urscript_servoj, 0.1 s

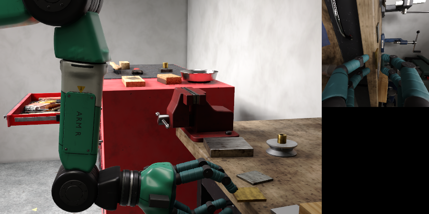R joints 62 75 111 -12 -88 -1, 407 -532 3, 65 -75 -14, 9 -10 99, 27, tips 18 -22 147, 18 21 147, -18 21 147, -18 -22 147. Torso joints 887. Camera -155 -789 281, 81 56 -19, 57 -82 0
servoj([1.0780, 1.3105, 1.9398, -0.2177, -1.5395, -0.0239])
rq_move(200)
set_thumb([0.018, -0.022, 0.147])
set_index([0.018, 0.021, 0.147])
set_middle([-0.018, 0.021, 0.147])
set_ring([-0.018, -0.022, 0.147])
set_torso([0.887])

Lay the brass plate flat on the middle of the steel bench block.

servoj([1.0717, 1.3095, 1.9305, -0.2070, -1.5291, -0.0208])
rq_move(201)
set_thumb([0.018, -0.021, 0.146])
set_index([0.018, 0.020, 0.146])
set_middle([-0.018, 0.020, 0.146])
set_ring([-0.018, -0.020, 0.146])
